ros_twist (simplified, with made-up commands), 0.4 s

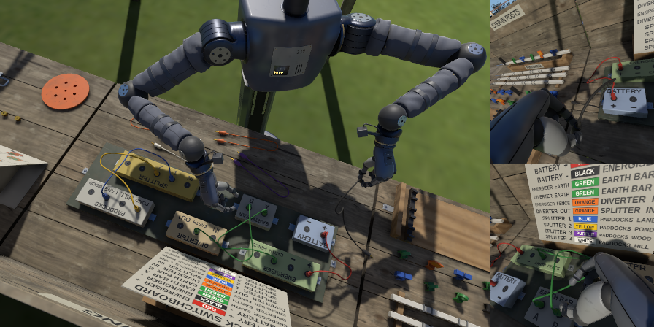R 484 -234 178, 15 73 -67, 88 -40 -24, 16, tips 15 25 125, 15 69 126, 6 43 74, -10 40 66, -21 39 60. L 496 184 234, 2 -19 -98, -99 -11 0, 2, tips 15 -36 124, 15 -60 126, 7 -45 63, -10 -42 56, -22 -42 51. Base. Camera 765 -330 1081, -41 16 -90, 19 98 9

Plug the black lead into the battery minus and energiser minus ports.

right_twist: {linear: {x: -0.032, y: 0.227, z: -0.009}, angular: {x: -0.05, y: 0.02, z: -0.06}}
right_gripper: {position: 0.016}
right_thumb: {thumb_x: 0.000, thumb_y: 0.000, thumb_z: 0.000}
right_index: {index_x: 0.000, index_y: 0.000, index_z: 0.000}
right_middle: {middle_x: 0.000, middle_y: 0.000, middle_z: 0.000}
right_ring: {ring_x: 0.000, ring_y: 0.000, ring_z: 0.000}
right_little: {little_x: 0.000, little_y: 0.000, little_z: 0.000}
left_twist: {linear: {x: 0.017, y: 0.026, z: 0.105}, angular: {x: -0.59, y: -0.06, z: -0.11}}
left_gripper: {position: 0.000}
left_thumb: {thumb_x: 0.000, thumb_y: 0.000, thumb_z: 0.000}
left_index: {index_x: 0.000, index_y: 0.000, index_z: 0.000}
left_middle: {middle_x: 0.000, middle_y: 0.000, middle_z: 0.000}
left_ring: {ring_x: 0.000, ring_y: 0.000, ring_z: 0.000}
left_little: {little_x: 0.000, little_y: 0.000, little_z: 0.000}
cmd_vel: {linear: {x: 0.000, y: 0.000}, angular: {z: 0.000}}
